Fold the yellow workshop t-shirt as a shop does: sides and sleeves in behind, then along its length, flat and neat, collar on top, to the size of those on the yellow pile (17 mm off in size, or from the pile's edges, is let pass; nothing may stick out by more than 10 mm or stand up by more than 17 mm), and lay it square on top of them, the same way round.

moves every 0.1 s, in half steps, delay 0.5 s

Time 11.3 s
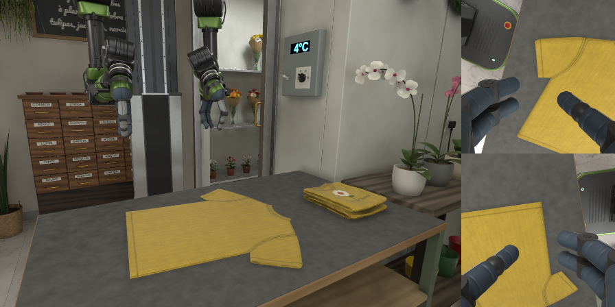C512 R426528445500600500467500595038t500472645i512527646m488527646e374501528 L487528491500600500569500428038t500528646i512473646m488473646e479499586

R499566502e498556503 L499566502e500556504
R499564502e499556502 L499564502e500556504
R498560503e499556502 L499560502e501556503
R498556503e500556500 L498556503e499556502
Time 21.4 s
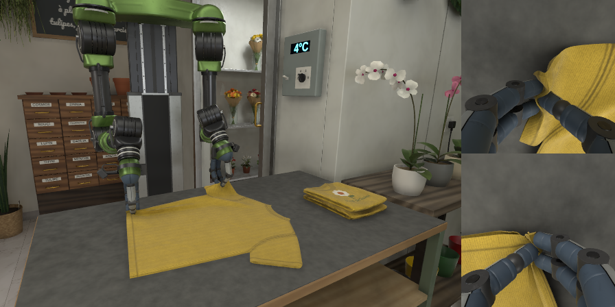C512 R430584439497600507467493594000t500491645i512504647m488503647e378546522 L494577483497600507566507425000t500509645i512496647m488495646e477546576

R506486485510500503500 L519466453509506505500
R507486483509500505500 L518468451509506505500
R507488483509500505500 L519474449509506505500
R507490483509500505500 L520478447509506505500m500513494
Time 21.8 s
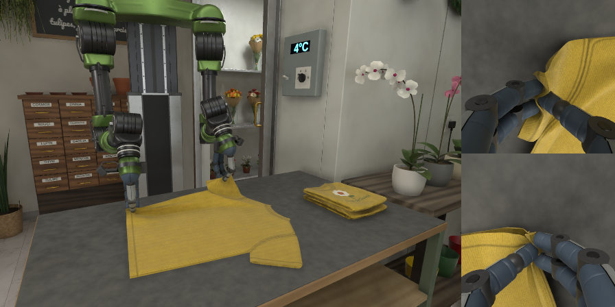C512 R431581437495599513467486593000t500491645i512504647m488503647e381545517 L496570477495599513563513423000t500509645i512496647m488495646e478546564

R506492485510500503500 L518484451509506505500
R505496487508500502500 L517488457507506504500
R503496490506500501500 L513492468505504503500
R501498494503500502500 L510494478
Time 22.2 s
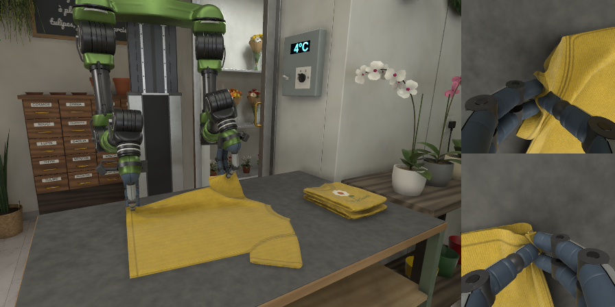C512 R432579435493598518467481592000t500491645i512504647m488502647e385544512 L499565470493598518560518422000t500509645i512496647m488495646e480545552

hold
hold
R500498500
hold
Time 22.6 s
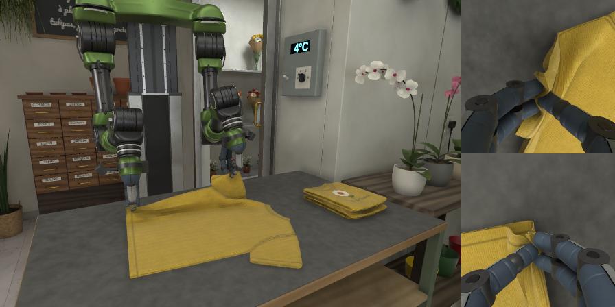C512 R433578432491597523468476591000t500491645i512504647m488502647e388543507 L502563462491597523557524421000t500509645i512496647m488495647e483542541

hold
hold
hold
hold
hold
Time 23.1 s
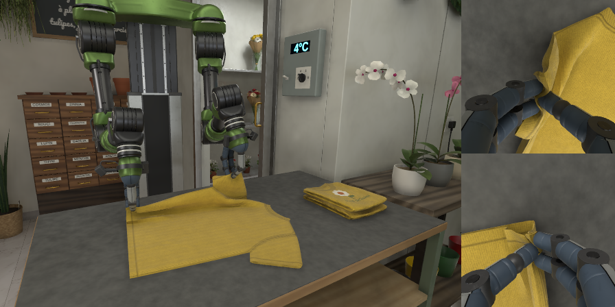C512 R433578432490597524468474591000t500491645i512504647m488502647e389542505 L503562460491597524556525421000t500509645i512496647m488495647e484541537

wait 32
L501500498502500501500
R501498498502500501500 L501500494502502501500
R503500495 L505500487503502502500
R504500489506500501500 L507502479503504502500
R506500485506500501500 L512504470504504505500
R506500481508500502500 L515508465506506506500
R508500477510500503500 L516512459508506507500
R509502475510500503500 L517514457509506505500
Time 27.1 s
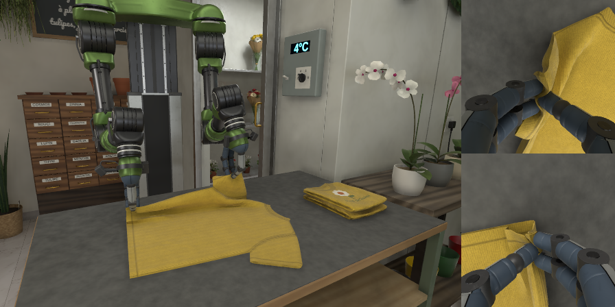C512 R433578432490597524468474591000t500491645i512504647m488502647e389542505 L504563459490597524556525421000t500509645i512496647m488495647e484541537

R509502475510500503500 L517516457510506506500
R508502477510500506500 L517518457510506506500
R508504477510500506500 L517522457510506508500
R510504478511500504500 L516524459508506507500
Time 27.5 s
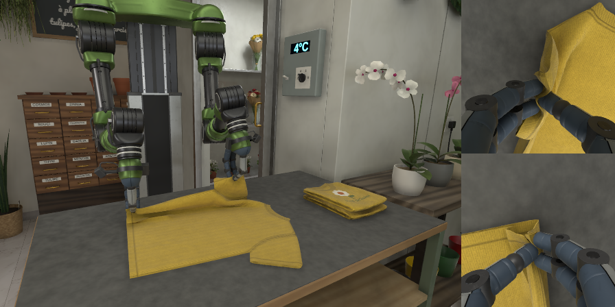C512 R434578429489595528468470590000t500491645i512504647m488502647e391541500 L505563455489595527553529420000t500509645i512496647m488495647e486538530

R510506478510500503500 L515526460508506507500
R509506480510500503500 L516528463508506507500
R507508479510500503500 L514532462508506507500
R506510481510500503500 L513534464508506507500
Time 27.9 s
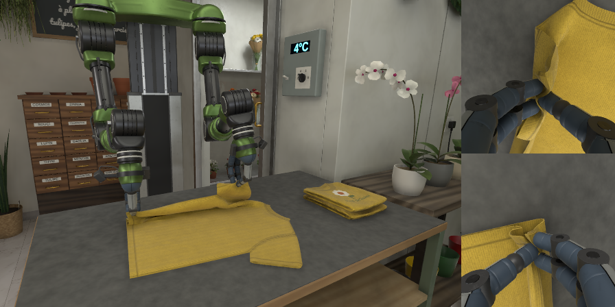C512 R435579425487594533469465588000t500491645i512504647m488502647e394538496 L508566449487594533550535421000t500509645i512496647m488495647e488535524

R508510482510500503500 L512534466508506507500
R507510483509500505500 L512534470508506507500
R505510487507500504500 L510532474507506504500
R503508490507500504500 L509528480505504503500
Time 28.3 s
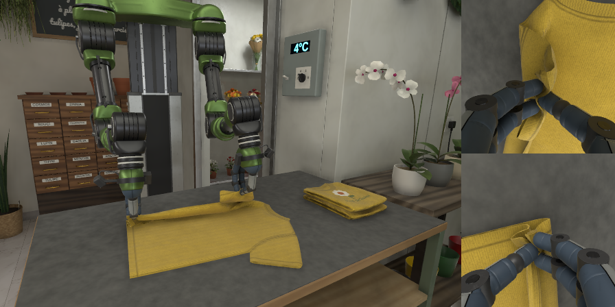C512 R437579422485591538470459586000t500491645i512504647m488502647e397535490 L511570442485591538546541421000t500508645i512496647m488495647e490531517

R501506494 L506520485503504502500
R502504497 L502514492
hold
R500500500 L500502500
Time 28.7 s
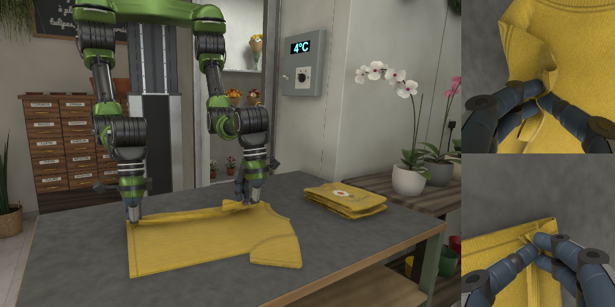C512 R438581419483589543471454584000t500491645i512504647m488502647e399532484 L513576436482588543542546422000t500508645i512496647m488495647e493525510

hold
hold
hold
R498498503 L498496503
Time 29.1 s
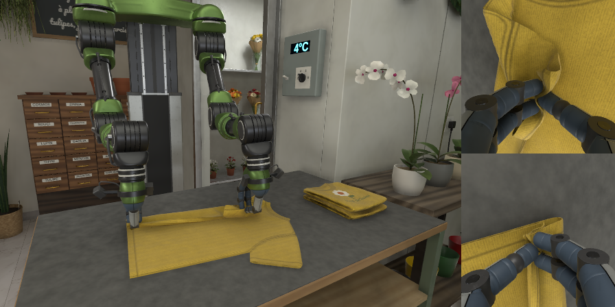C512 R439583417482587546471451582000t500491645i512504647m488502647e401530481 L514580433482587546539549422000t500508645i512496647m488495647e494521505

R498496503 L497492505
R497494505 L497488510
R498494508498500499500 L495482513498498499500
R496492511497500498500 L492476518497498498500
R494490515493500496500 L491472525493498496500
R493486517491500495500 L488466530493498496500
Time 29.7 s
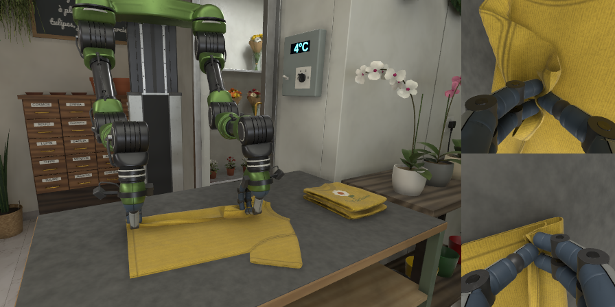C512 R439583417482587546471451582000t500491645i512504647m488502647e401530481 L514580433482587546539549422000t500508645i512496647m488495647e494521505

R491486520490500497500 L487462536491496495500
R493486521490500497500 L485462540491496495500
R492488523490500497500 L483464543491496495500
R492488523490500497500 L481468542491498495500
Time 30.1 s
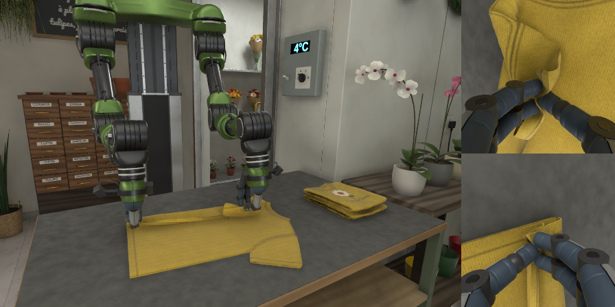C512 R439582418482587545471451583000t500491645i512504647m488502647e401530482 L513578435482588545540548422000t500508645i512496647m488495647e494523507

R490488522490500497500 L480470544491498495500
R490490522490500497500 L482474545491498495500
R489492524491500495500 L481476547491496495500
R491492525491500495500 L481482547491496495500
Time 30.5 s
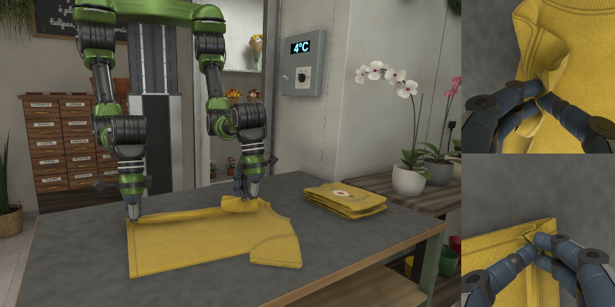C512 R437580421484590540470456585000t500491645i512504647m488502647e398533487 L511572440484590540542543420000t500508645i512496647m488495647e492528513

R491494525491500495500 L481486547491496495500
R492496523489500496500 L482490545491496495500
R492498523489500496500 L482494545491496495500
R492500523490500497500 L482500545491496495500
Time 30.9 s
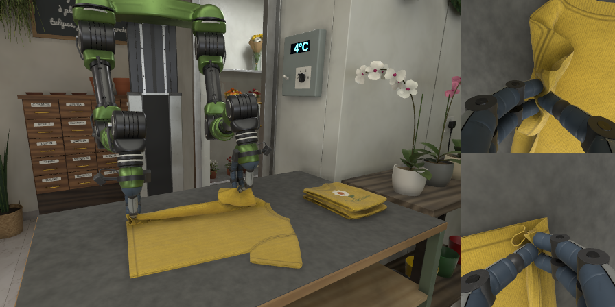C512 R436579424486592536469462587000t500491645i512504647m488502647e396536492 L509568446486593535544538419000t500508645i512496647m488495647e489533521

R490500522490500497500 L482506545491496495500
R490502522490500497500 L483510543491498495500
R491504520489500496500 L484514541491498495500
R494506519490500497500 L484516537491498495500
